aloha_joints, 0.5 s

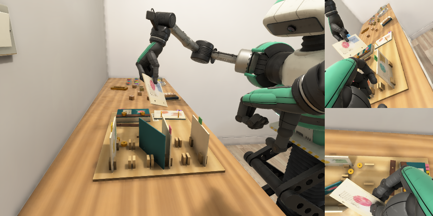R joints 112 40 -75 89 90 -90 81, 581 -96 203, -27 48 -84, 84 -31 -44, 0, tips 15 38 124, 24 52 125, 7 52 125, -10 43 55, -22 42 51. L joints 93 97 -67 124 139 -66 -56, 393 239 159, 5 -26 -97, -20 94 -26, 23, tips 17 -20 106, 17 -73 107, 6 -43 74, -10 -40 66, -21 -39 59. Torso joints 148. Base. Camera 626 559 330, -12 -94 -32, -99 11 3
[1.628, 1.695, -1.177, 2.162, 2.431, -1.152, -0.985, 0.24, 0.017, -0.020, 0.106, 0.017, -0.073, 0.107, 0.006, -0.043, 0.074, -0.010, -0.040, 0.066, -0.021, -0.039, 0.059, 1.963, 0.705, -1.315, 1.558, 1.573, -1.568, 1.409, 0.00, 0.015, 0.038, 0.124, 0.024, 0.052, 0.125, 0.007, 0.052, 0.125, -0.010, 0.043, 0.055, -0.022, 0.042, 0.051, 0.148, 0.000, 0.000, 0.000]

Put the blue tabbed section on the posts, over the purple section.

[1.628, 1.695, -1.177, 2.162, 2.430, -1.153, -0.984, 0.25, 0.016, -0.020, 0.106, 0.017, -0.073, 0.107, 0.006, -0.043, 0.074, -0.010, -0.040, 0.066, -0.021, -0.039, 0.060, 1.804, 1.067, -1.216, 1.722, 1.784, -1.554, 1.507, 0.00, 0.017, 0.054, 0.117, 0.022, 0.045, 0.122, 0.005, 0.046, 0.121, -0.010, 0.044, 0.055, -0.022, 0.042, 0.051, 0.148, 0.000, 0.000, 0.000]
